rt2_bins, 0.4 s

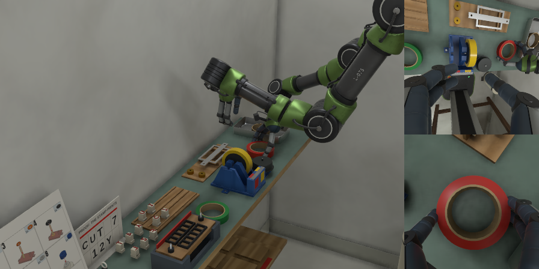R 613 -144 22, 30 27 -91, 67 -75 0, 100, tips 0 -58 146, 12 60 147, -12 60 147. L 595 129 276, 8 -27 -96, 1 -96 27, 42, tips 0 30 145, 12 -29 147, -12 -29 146. Base. Camera -216 1638 1074, 47 -76 -45, -86 -52 -2

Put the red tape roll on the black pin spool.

0 116 151 162 128 129 159 84 128 128 128 128 128 128 128 128 128 128 128 128 128 128 128 170 128 128 128 128 128 128 128 128 128 128 128 128
